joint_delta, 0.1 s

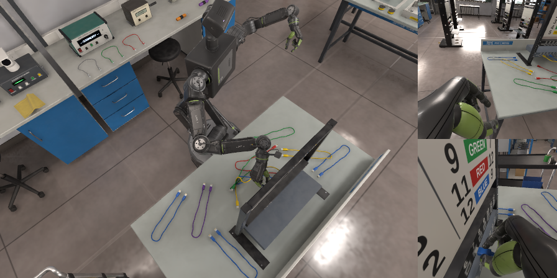R joints 58 51 -55 90 20 -101 144, 585 -448 202, 62 -14 -77, -29 -96 -6, 0, tips 12 37 124, 16 59 126, 7 44 64, -10 43 57, -22 42 52. L joints -20 63 51 103 111 -90 7, 331 421 288, -11 -63 -77, -99 17 1, 14, tips 15 -27 125, 15 -67 126, 6 -44 74, -10 -40 66, -22 -39 59. Torso joints 450. Base. Camera 589 -869 1322, -30 40 -87, 85 52 -6

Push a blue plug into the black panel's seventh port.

R509482497475493512493501t508532484i507465482m500500499r500500499l500500499 L501502497498500502499500t500500500i500500500m500500499r500500500l500500500 B500500500
